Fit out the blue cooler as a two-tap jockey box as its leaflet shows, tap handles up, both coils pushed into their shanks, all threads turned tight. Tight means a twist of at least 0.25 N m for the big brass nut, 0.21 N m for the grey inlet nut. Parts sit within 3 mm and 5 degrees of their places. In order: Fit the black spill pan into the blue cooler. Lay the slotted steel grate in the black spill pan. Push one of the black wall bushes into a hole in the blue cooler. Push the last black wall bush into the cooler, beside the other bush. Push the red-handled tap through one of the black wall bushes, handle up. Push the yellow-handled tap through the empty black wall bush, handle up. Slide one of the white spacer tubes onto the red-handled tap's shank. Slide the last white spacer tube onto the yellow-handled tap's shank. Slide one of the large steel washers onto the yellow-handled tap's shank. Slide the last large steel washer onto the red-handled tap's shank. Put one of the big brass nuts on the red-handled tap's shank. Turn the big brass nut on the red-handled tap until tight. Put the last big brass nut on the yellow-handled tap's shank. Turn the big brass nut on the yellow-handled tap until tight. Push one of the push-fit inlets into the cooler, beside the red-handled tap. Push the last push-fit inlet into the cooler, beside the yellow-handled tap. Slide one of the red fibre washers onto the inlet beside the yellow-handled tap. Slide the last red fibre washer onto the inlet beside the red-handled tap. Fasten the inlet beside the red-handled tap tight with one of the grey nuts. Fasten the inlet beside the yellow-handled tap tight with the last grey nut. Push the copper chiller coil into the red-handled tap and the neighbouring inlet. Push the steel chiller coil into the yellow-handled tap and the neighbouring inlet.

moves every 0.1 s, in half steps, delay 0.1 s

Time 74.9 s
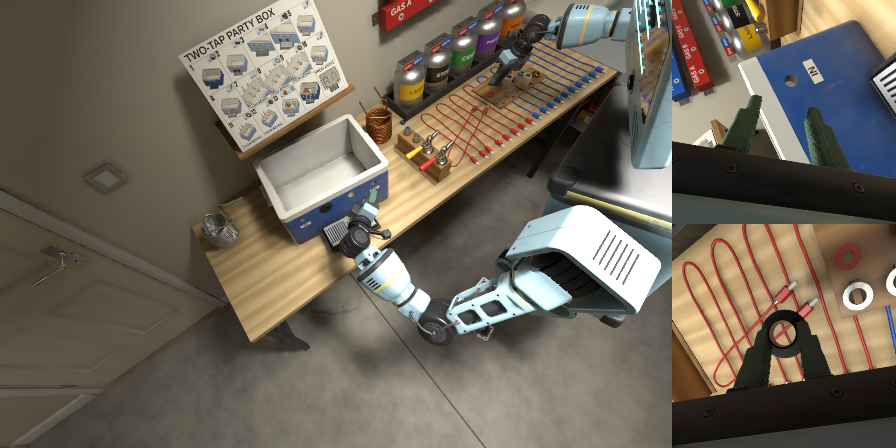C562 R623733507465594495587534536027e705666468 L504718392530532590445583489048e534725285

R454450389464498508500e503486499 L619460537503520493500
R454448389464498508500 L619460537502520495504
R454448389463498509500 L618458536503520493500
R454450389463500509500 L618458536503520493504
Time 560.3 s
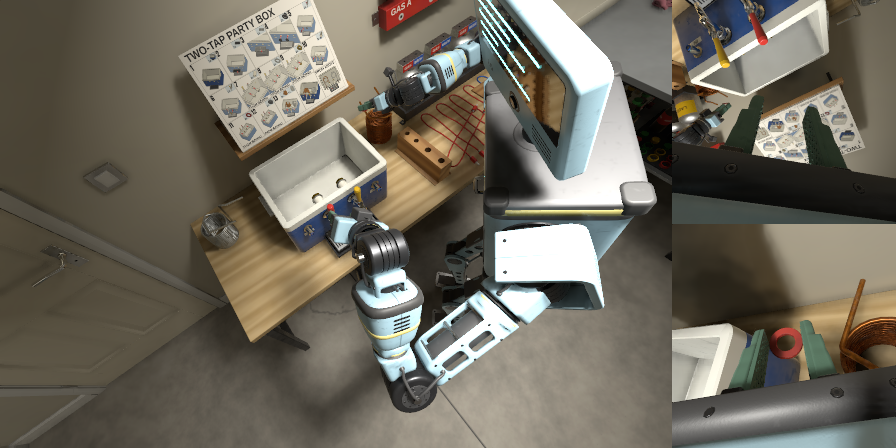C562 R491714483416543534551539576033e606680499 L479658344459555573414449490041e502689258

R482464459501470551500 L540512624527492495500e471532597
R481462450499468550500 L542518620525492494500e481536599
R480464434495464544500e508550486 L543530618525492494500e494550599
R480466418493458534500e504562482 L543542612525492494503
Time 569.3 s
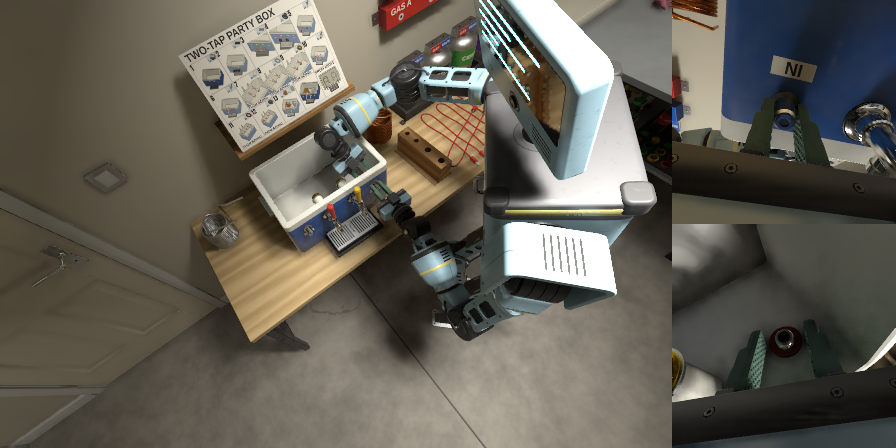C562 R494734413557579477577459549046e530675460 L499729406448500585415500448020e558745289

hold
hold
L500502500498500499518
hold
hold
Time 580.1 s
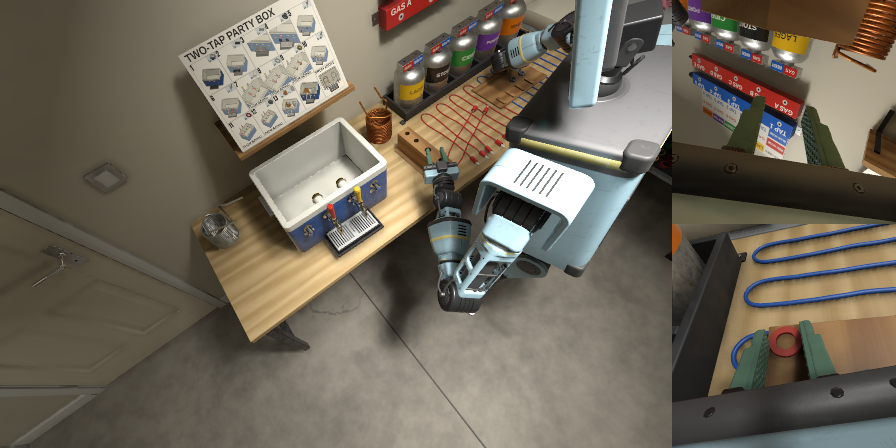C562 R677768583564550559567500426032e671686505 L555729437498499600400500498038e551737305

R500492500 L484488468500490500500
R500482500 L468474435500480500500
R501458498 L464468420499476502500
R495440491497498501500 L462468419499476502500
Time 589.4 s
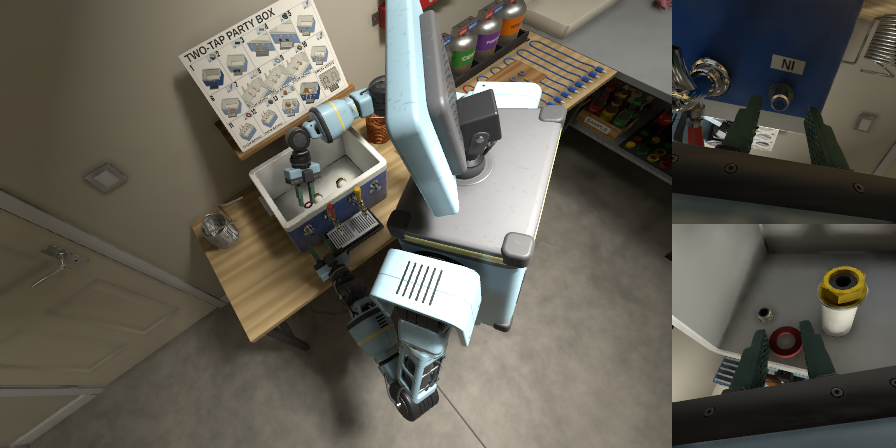C562 R440723386497579439578540548032e512676450 L446732358447500585415500447044e511735242

hold
L486494526500498500493
L474488552499498502488
L471490553
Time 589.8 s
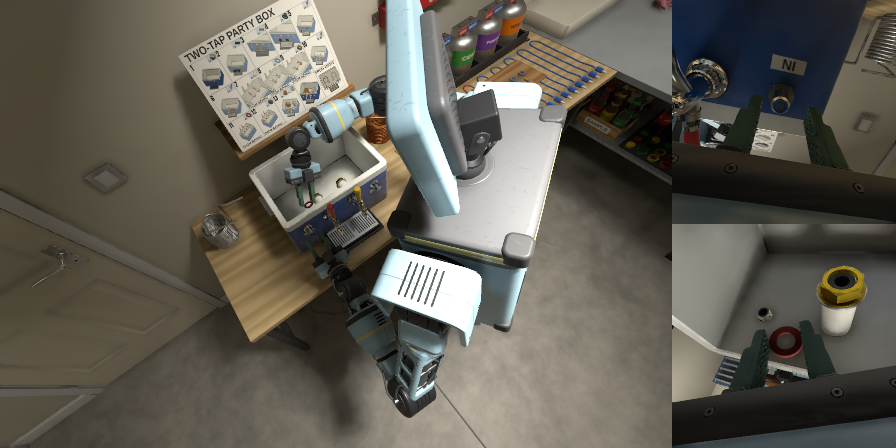C562 R440723386497579439578540549032e512676449 L443730363446500584416499446032e507737248

L477498536
L488500517
R501500498
hold
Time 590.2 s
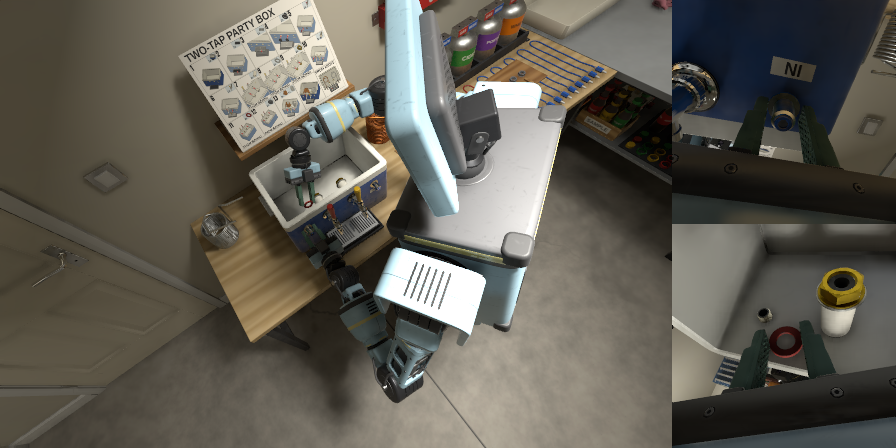C562 R440723386497579439578540548032e512676450 L440730368446500584416499446032e503739252

L500500500500500500468
hold
hold
hold
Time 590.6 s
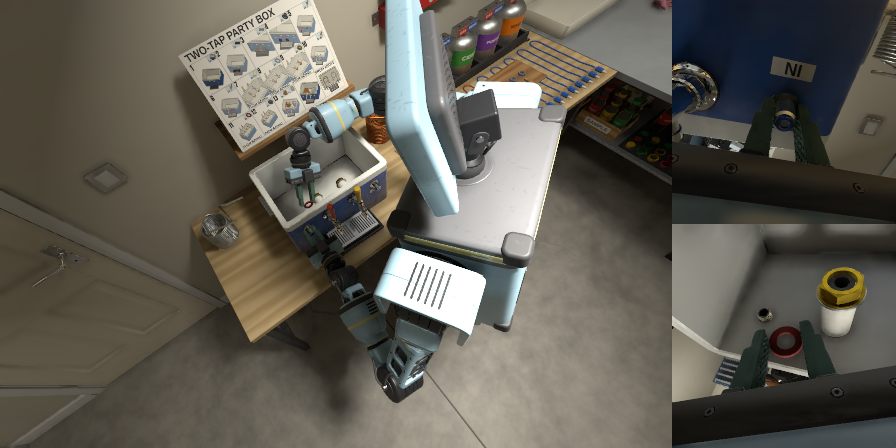C562 R440723386497579439578540548032e512676450 L440730368446500584416499446020e503739252

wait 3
L501500503501500498500
L498500505
L496500509
L495500511
L500500500
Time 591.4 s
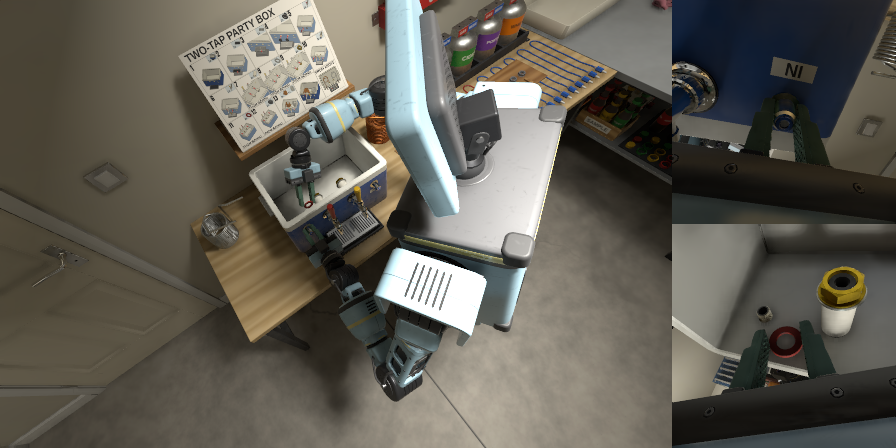C562 R440723385497579439578540549032e512676449 L439730369446500584416500446020e503739253

hold
hold
hold
hold
hold
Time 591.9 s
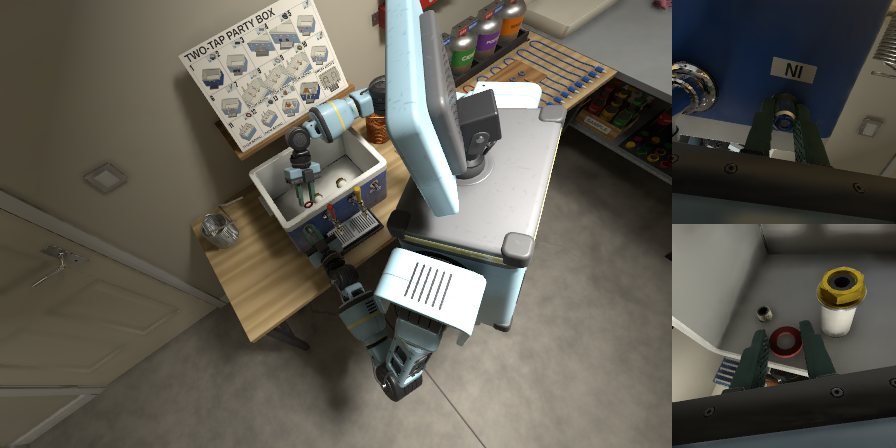C562 R440723386497579439578540548032e512676450 L439730369446500584416500446020e503739253

R484514491500498500500 L501500503
R470528480502494501500
R461536474502492501500
R462534476503494503500
R477530478
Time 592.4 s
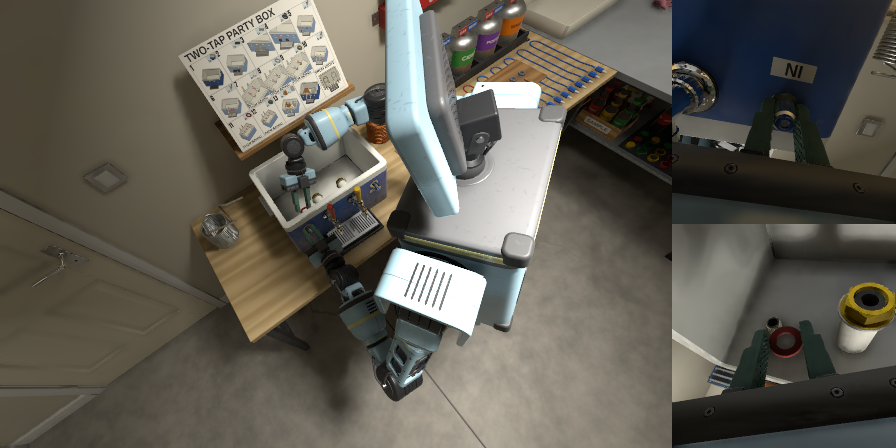C562 R433730381499580440575540553032e505679439 L439730369446500584416500446020e503739253

R489522480502498501500
R496514489
hold
hold
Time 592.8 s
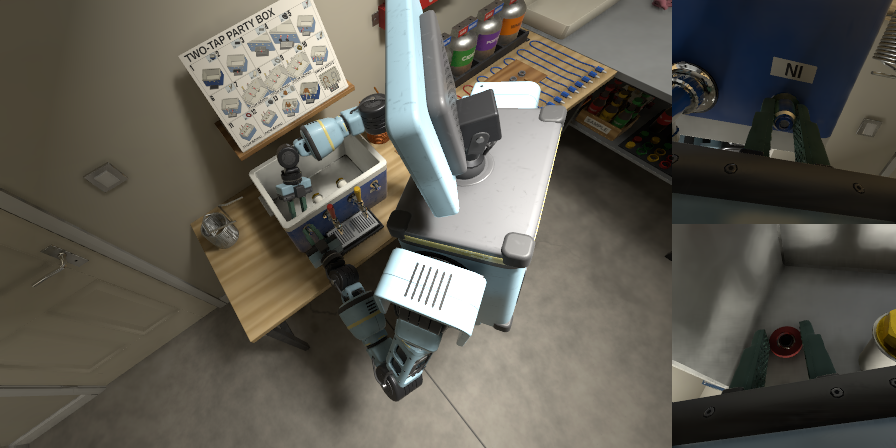C562 R431733378500580440574540554032e504681436 L439730369446500584416500446020e503739253

hold
R500500500499500502500
hold
R501500498
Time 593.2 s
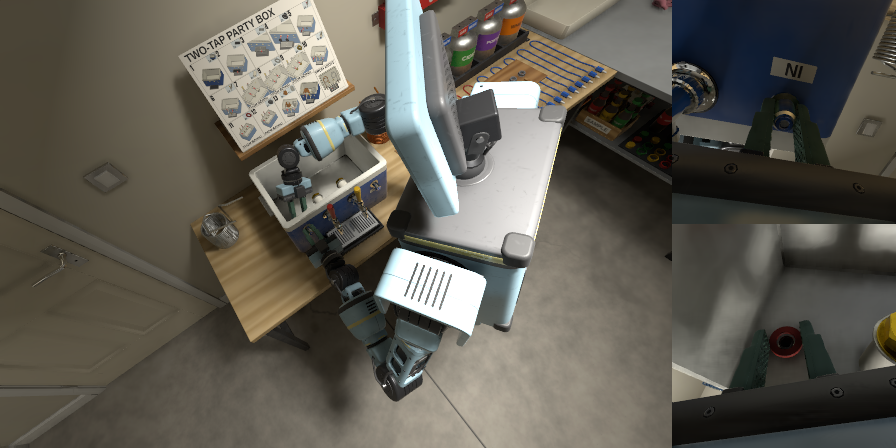C562 R431733378499580440574541554032e504681436 L439730369446500584416500446020e503739253

R504500495
R506500492
R506500492
R506500492
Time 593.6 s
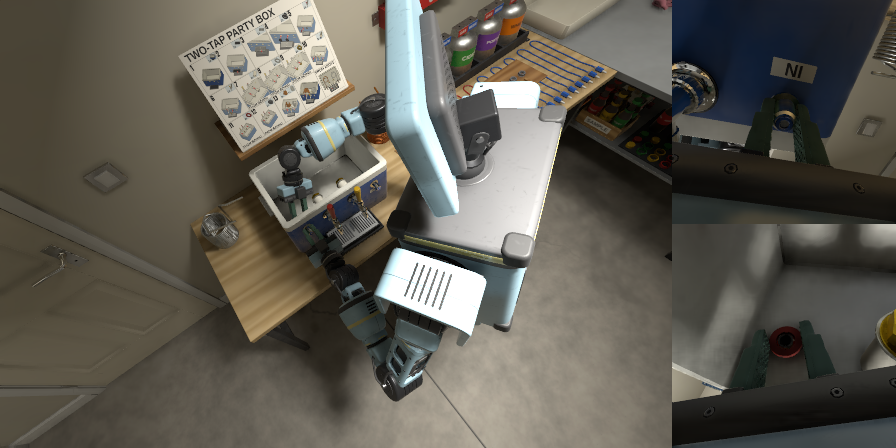C562 R432733377499580441574541553032e504681437 L439730369446500584416500446020e503739253

R507498490498500499500
R506500492
R505500494
hold
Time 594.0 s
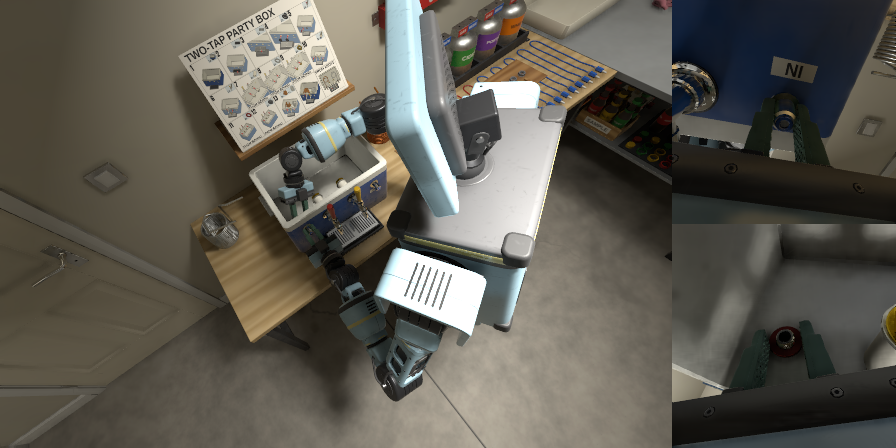C562 R433733375499580440574541553032e505682437 L439730369446500584416500446020e503739253

hold
R503500499500500500514
hold
hold
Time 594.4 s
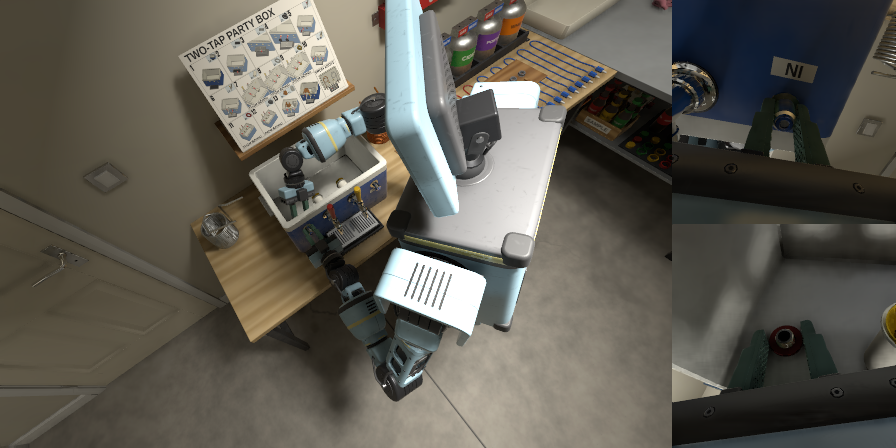C562 R433733375498580440574541553046e505682437 L439730369446500584416500446020e503739253

hold
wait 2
L502500501500500500518
hold
hold
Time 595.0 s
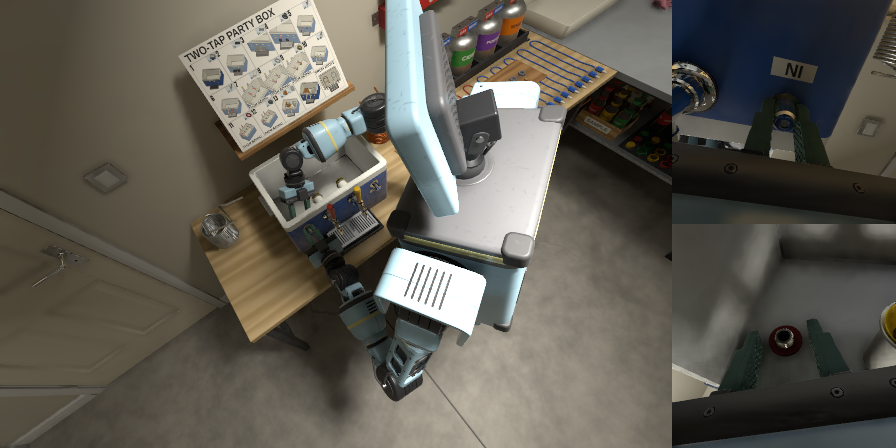C562 R433733375498580440574541553046e505682437 L440730369446500584416500446037e503739253

hold
hold
hold
hold
hold
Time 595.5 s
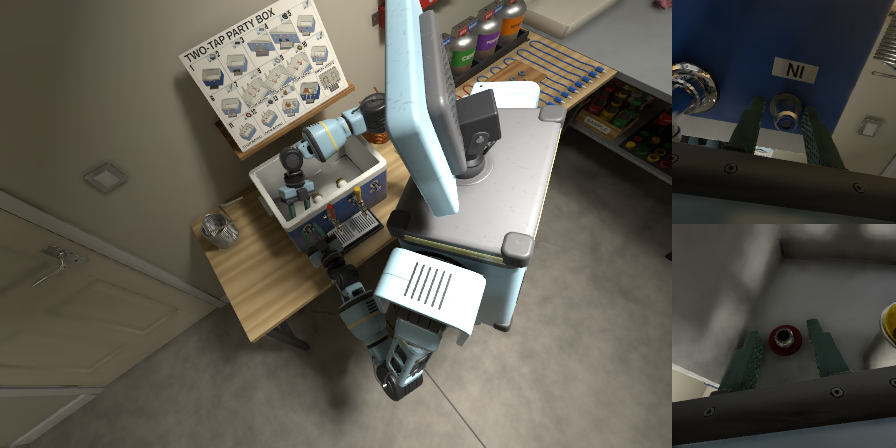C562 R433733375498580440574541553046e505681437 L440730369446500584416500446038e503739253

L500498500
hold
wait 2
R500484504 L512500479
R501466512e501476512 L525500459
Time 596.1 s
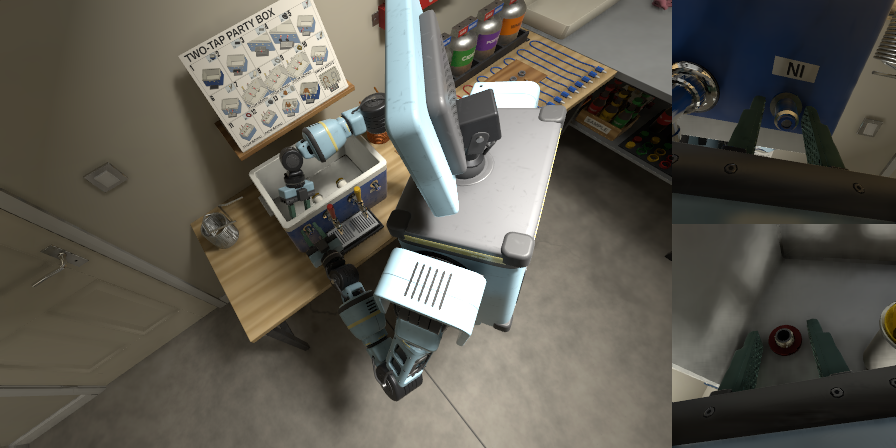C562 R433732375499580440574541553046e505681438 L440730367446500584416500446038e504739252

R503440523e504462520 L531500437500498500500
R504422530e506456525 L525500421500496500500
R510406542503500499500e514448533 L497500406500488500500
R522406552507504499500e522446543 L465500394500480500500
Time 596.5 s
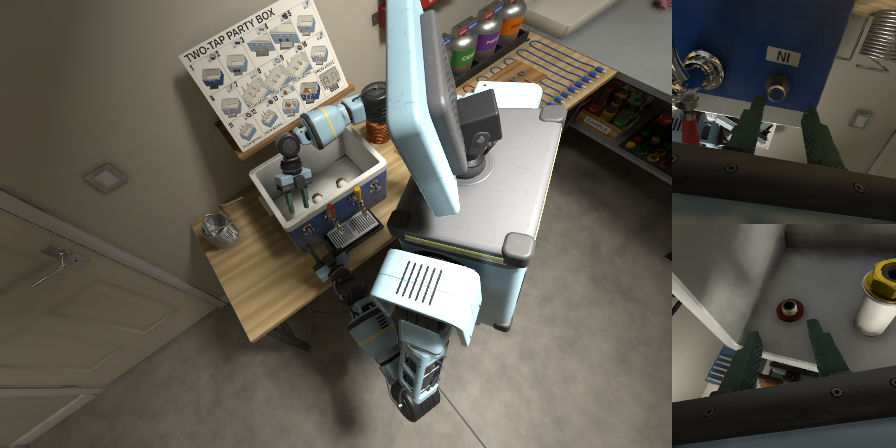C562 R435717382499580441574541553046e507672443 L444730351442501582418500442038e515734239

R546436572517512497500e545450565 L445496389501476503500
R572480588525520494500e565460578 L442498390501474503500
R583502597527524493500e576466579 L442500390500474500500
R587504599530524492500e580464570 L441498387500474500500
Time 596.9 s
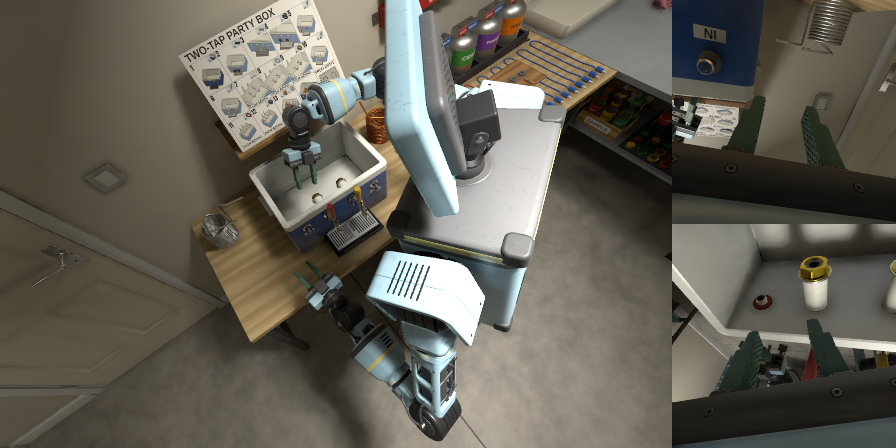C562 R450708402494590457583528547046e520662459 L431730324427500569431500427038e524728232

R588510597531524490500e578468560 L440500385500472500500
R588510595533524491500e580472552 L443498388502474501500
R589510598532524493500e582476546 L453498410502478501500
R589508600532524493500e583478540 L466498436500484500500
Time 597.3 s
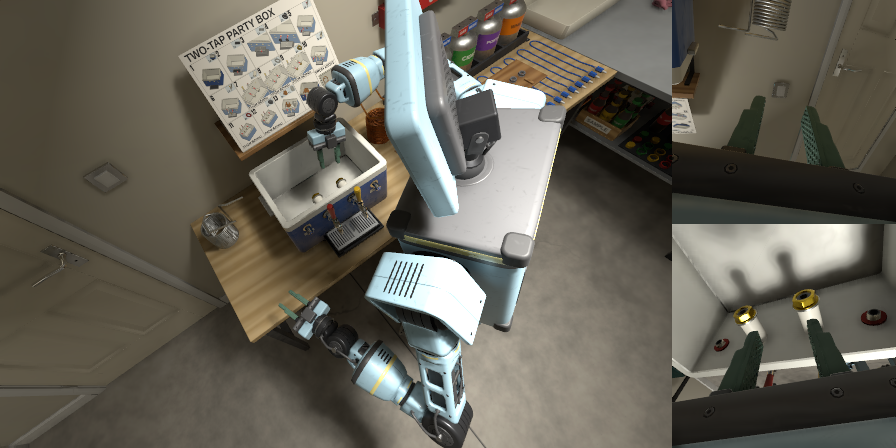C562 R470710422493598481592513536046e537656470 L420730303417500556444500417038e529726230

R591510599531524490500e582484533 L481502465500490500500
R589506598531524490500e582488528
R591506599533524491500e583492525
R592508597533524491500e581498520
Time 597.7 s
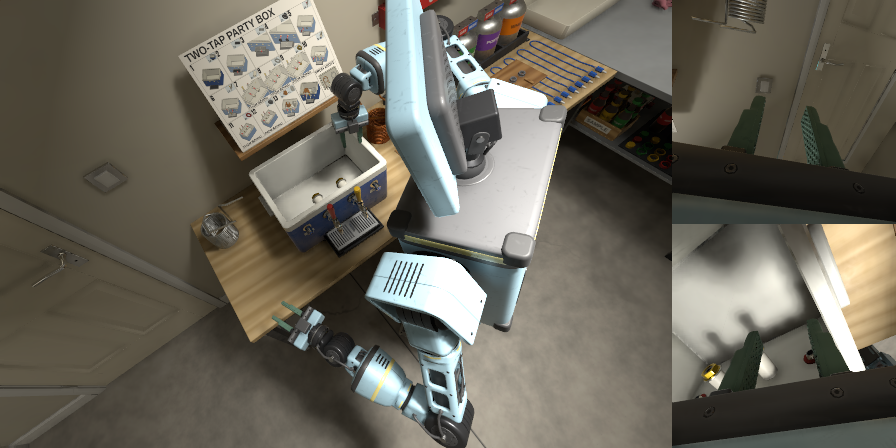C562 R489712443498600504598501520046e556654477 L418730300416500554446500416038e530726230

R591504599532524493500e584500514
R593506600532526493500
R593506600533526491500
R590504596531524490500
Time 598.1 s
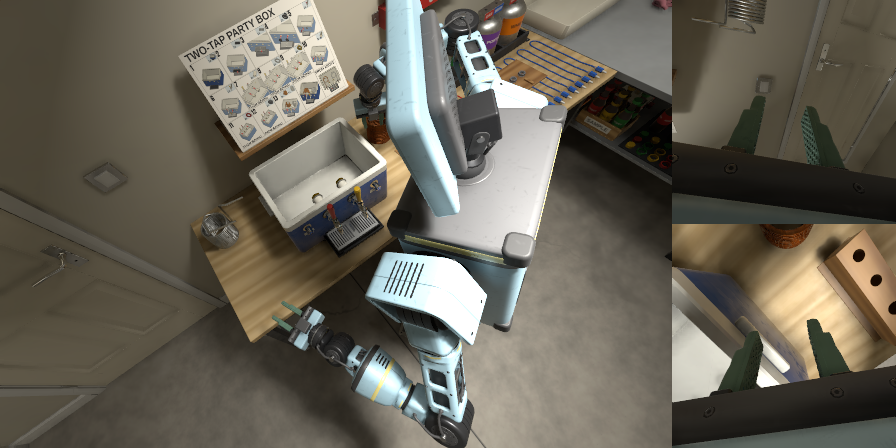C562 R507712461505597524600494504046e574655479 L418730300416500553447500416038e530726230

R574504578526520492500
R554502555520514494500
R528500530
hold
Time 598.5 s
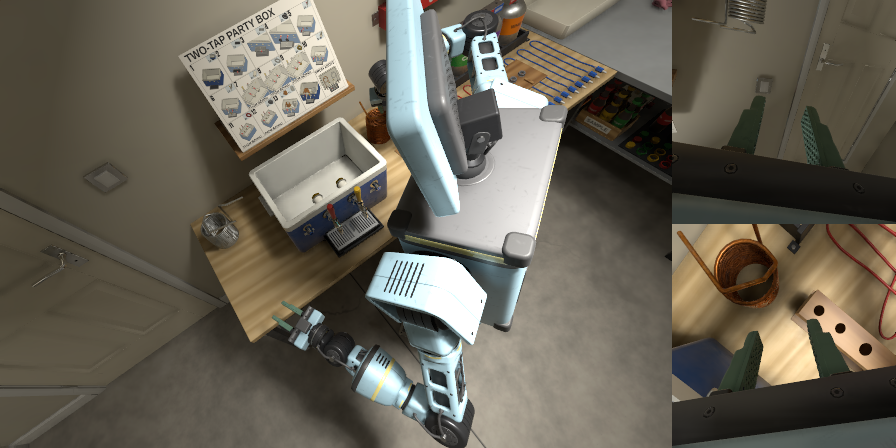C562 R519713474512592537599491492046e585658479 L418730301415500553447500415038e530726230

hold
R500500500500502500500
hold
hold
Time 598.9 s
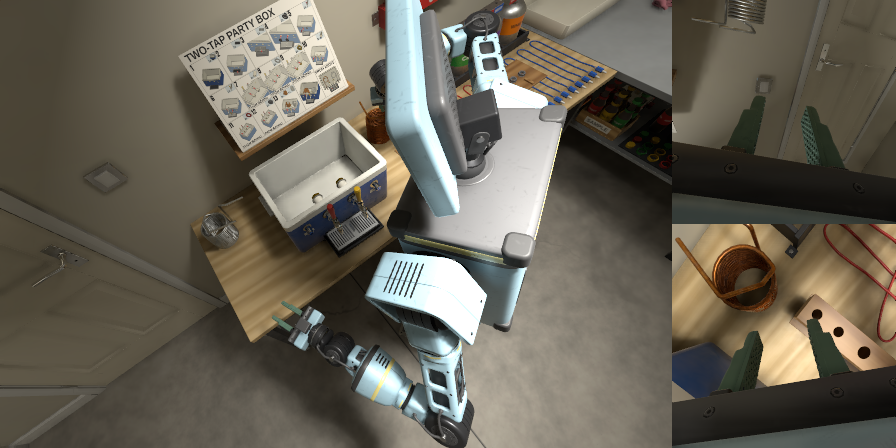C562 R519713474512592537599490491046e585658479 L418730301415500553447500415038e530726230

hold
B497497497
B492492492
B486485487
B480479482
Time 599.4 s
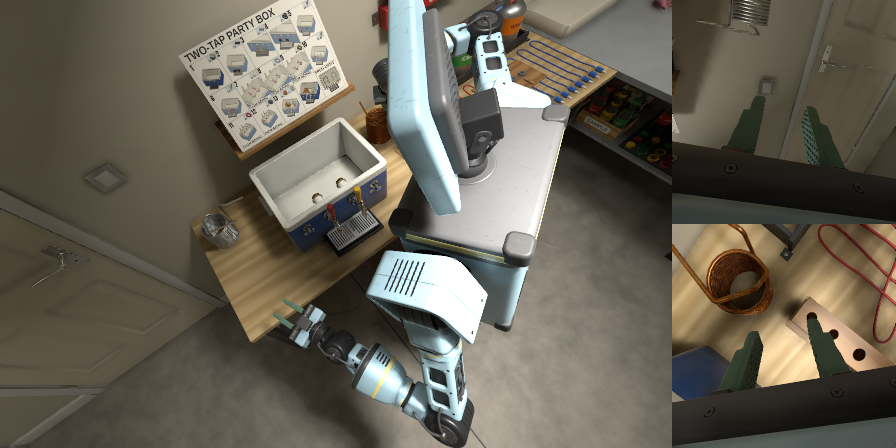C562 R525713476513592536599490489046e592658480 L421730305417500555445500417038e532726232

B475475477
B471471473
R501500498 B468468470
B466466468
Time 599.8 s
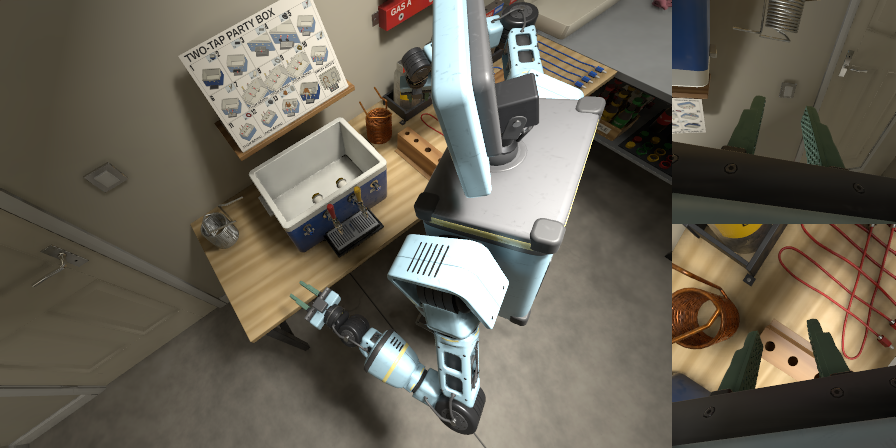C562 R553713483516592535598490482046e619658481 L436730320421500562438500421038e540726239

B465466468
B465466468
B467467469
B469469471
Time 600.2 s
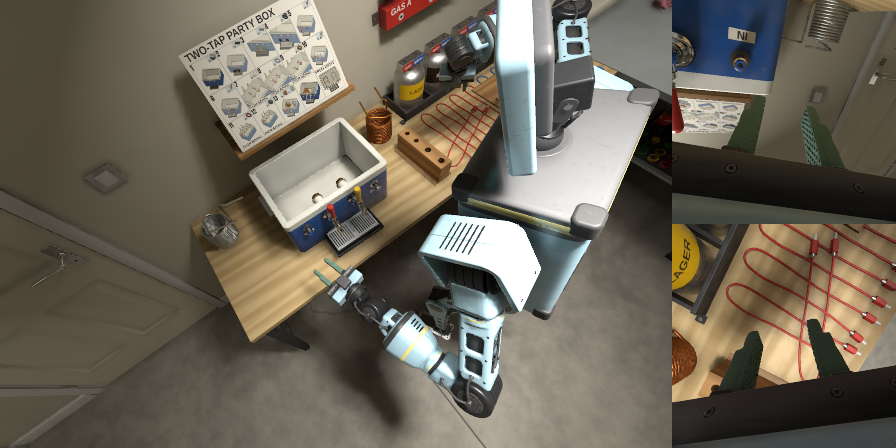C562 R592713488519592533595491471046e653658480 L457730340428500570430500428038e551726247

B473473474
B477477478
B482482483
L496502498 B488487489
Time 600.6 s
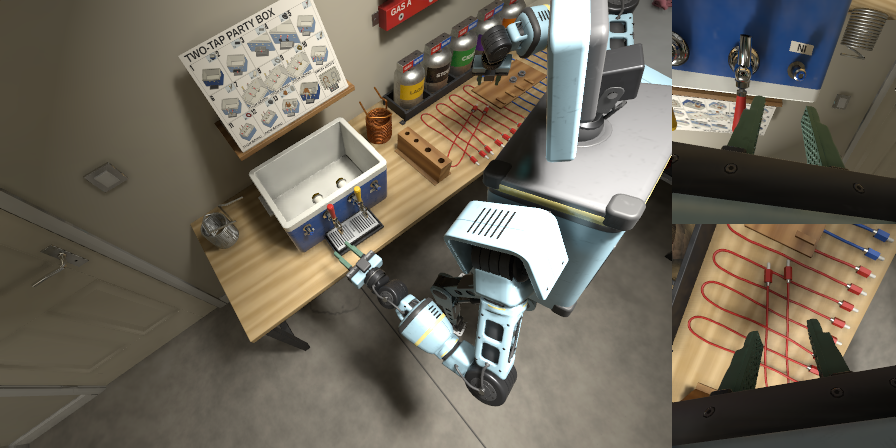C562 R614713490521592532593491465046e676658478 L471730349433500574426500433038e559726252

B494493494
hold
hold
hold
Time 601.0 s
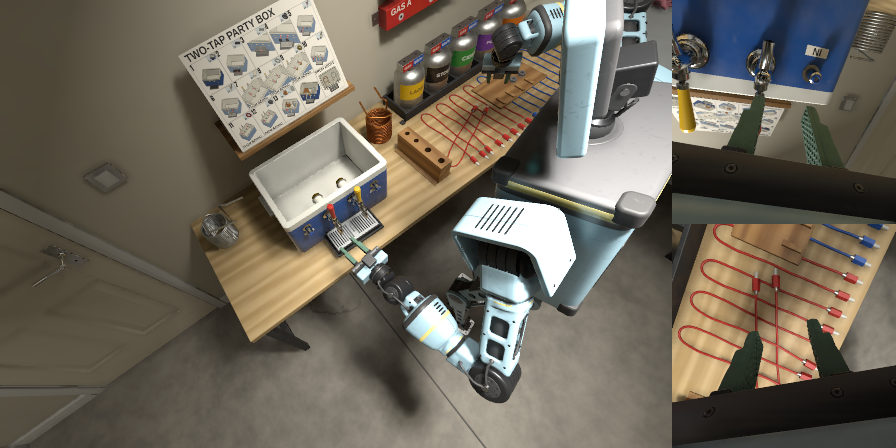C562 R615713490522592532593490465046e680658477 L471730351433500574426500433038e560726252

hold
hold
hold
hold
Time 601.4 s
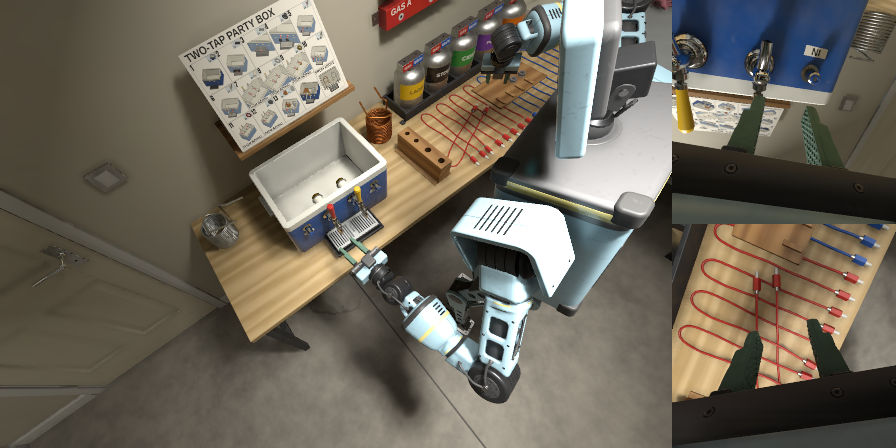C562 R615713490522592532593490465046e680658477 L471730350433500574426500433038e560726252

hold
R515514520506504496500
R533530544512510492500
R547544565518516490500
R555550578520518489500
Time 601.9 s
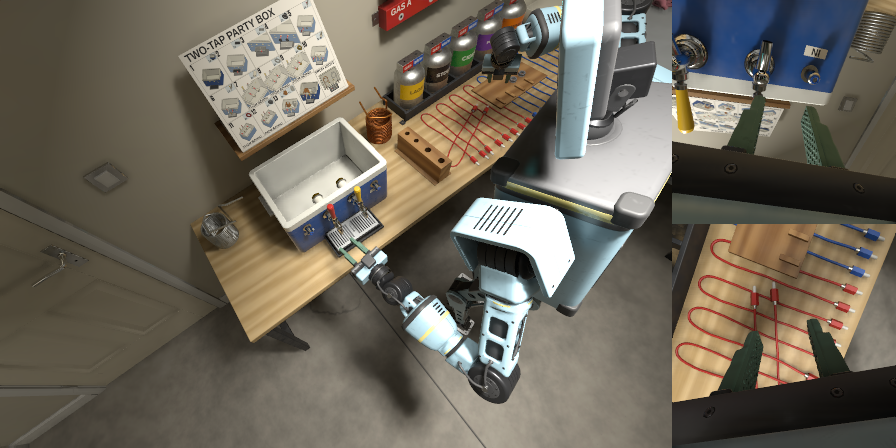C562 R623720500530587538589489456046e682660476 L472730350433500574426500433038e560726252

R559554582523518488500
R561554583524520487500
R561554583524520487500
R559554582526518487500e487512505
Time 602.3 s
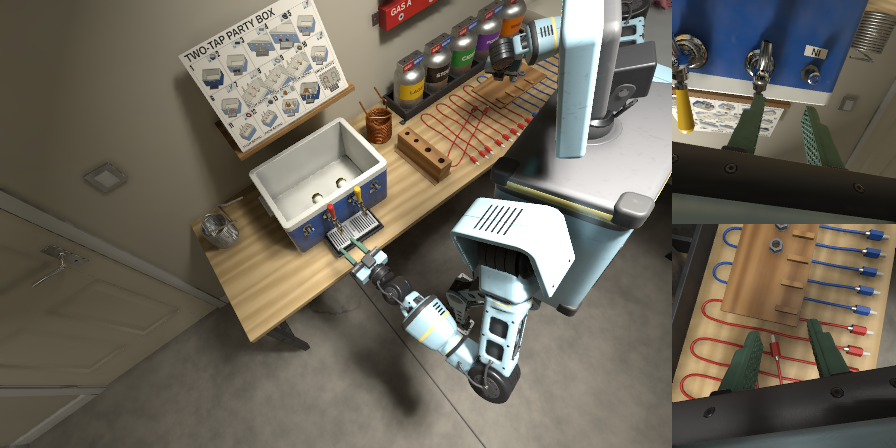C562 R634730516542578546582489443046e683664476 L472730350433500574426500433038e560726252

R559554582524518487500e478508510
R557552581523520488500
R558554579523520488500
R558552579526518487500
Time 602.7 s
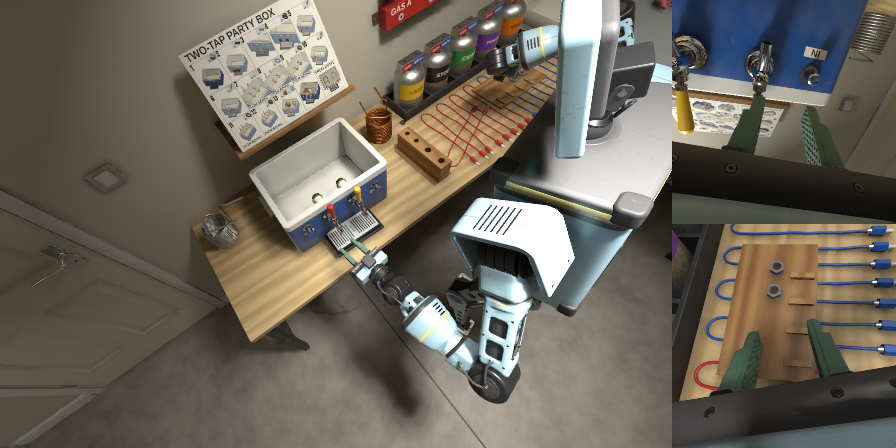C562 R649743535558563551570493429046e677667478 L472730350433500574426500433038e560726252

R557554581526518487500
R555552578523518488500
R544542562519514491500
R530528545514510493500
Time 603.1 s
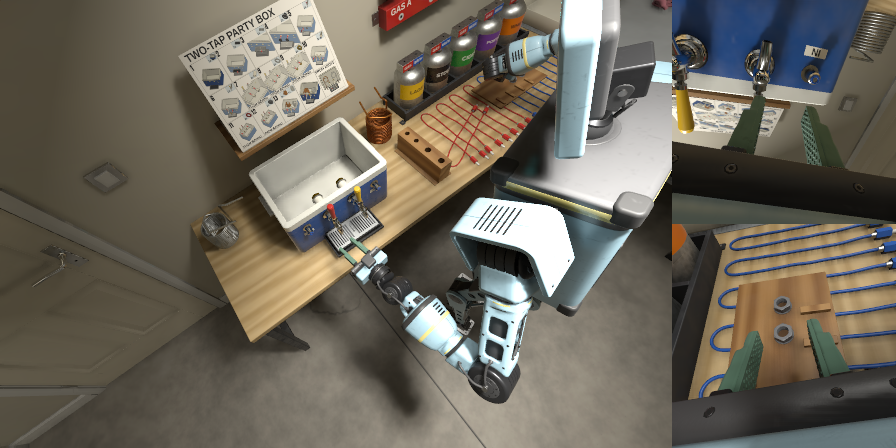C562 R660753549569551552561498421046e666675481 L471730351433500574426500433038e560726252

R516514523
hold
hold
R497502501502500501500
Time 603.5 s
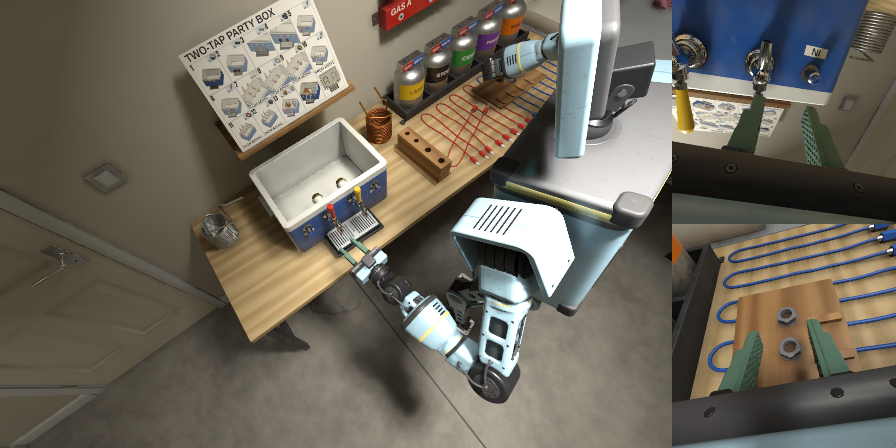C562 R662754552571548552559500420046e663678481 L472730350433500574426500433038e560726252

hold
hold
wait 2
R512522508500502500500
R523544517500506500496
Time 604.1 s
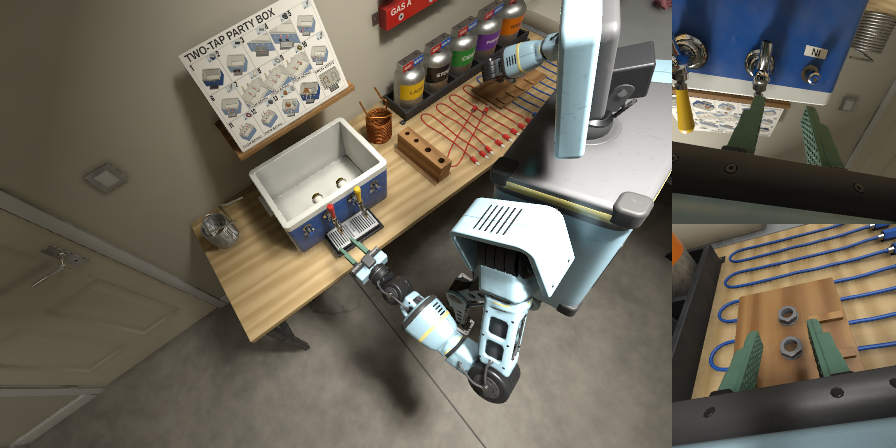C562 R662755552571548552559500419046e662679481 L472730350433500574426500433038e560726252

R521550516498506499500
R513540510
R508532506
R505526502
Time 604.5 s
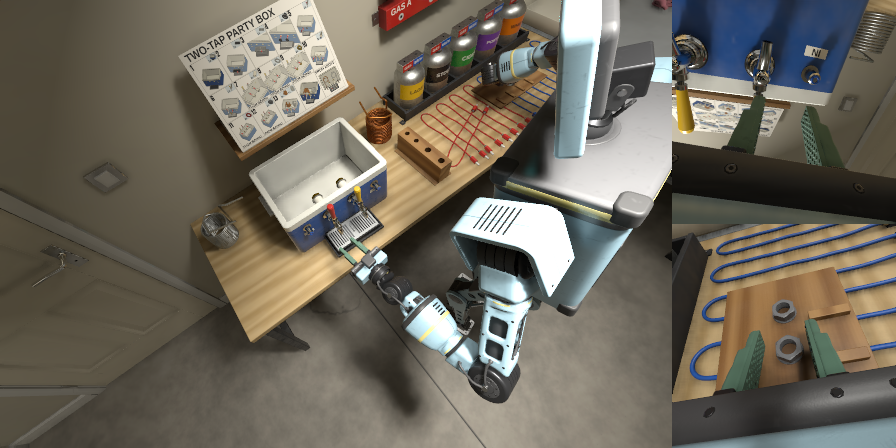C562 R666765555573548549556499417042e656687480 L471730351433500574426500433038e560726252

R502518501
R500506500
hold
R500498500499500502460
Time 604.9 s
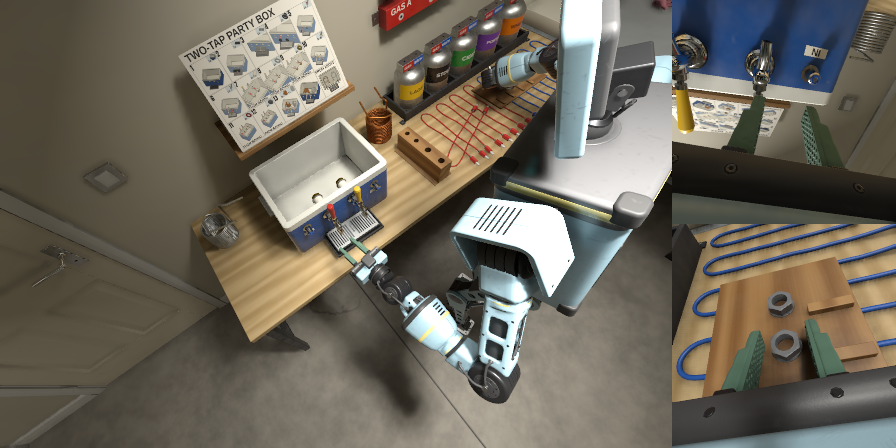C562 R666768555572548549557499418042e655689479 L471730351433500574426500433038e560726252

R500500500500500500460
R500500500500500500466
hold
hold
